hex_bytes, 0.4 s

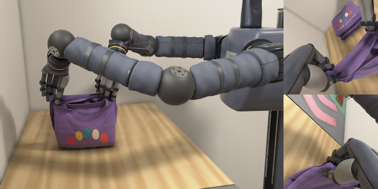R -102 244 1002, -27 96 -6, 4 -5 -100, 2, tips 15 34 125, 22 52 126, 3 50 127, -12 47 122, -28 49 109. L -262 242 971, -23 97 9, 24 14 -96, 2, tips 13 -33 124, 21 -49 125, 2 -49 126, -13 -47 122, -28 -49 109. Base. Camera 1226, 0 23 97, 100 2 0

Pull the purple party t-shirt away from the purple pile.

7CB7BB760800800800FFF8008008008008008008008008008008008008008008007E97AE76881D8087FAFFF800800800800800800800800800800800800800800800800800800
